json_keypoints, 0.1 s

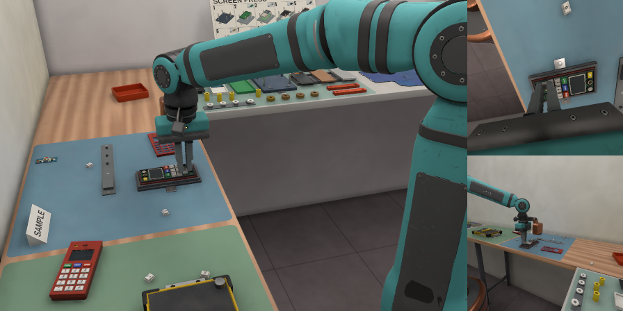R 534 -278 860, 0 0 -100, 90 44 0, 8. Camera 267 543 1372, 16 -86 -49, -98 -18 0
{"arm": {"points": [534.5, -278.2, 980.2, 521.5, -284.2, 860.2, 547.1, -271.8, 860.2]}}

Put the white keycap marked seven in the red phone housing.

{"arm": {"points": [534.0, -278.4, 975.5, 521.6, -284.1, 855.5, 546.2, -272.2, 855.5]}}
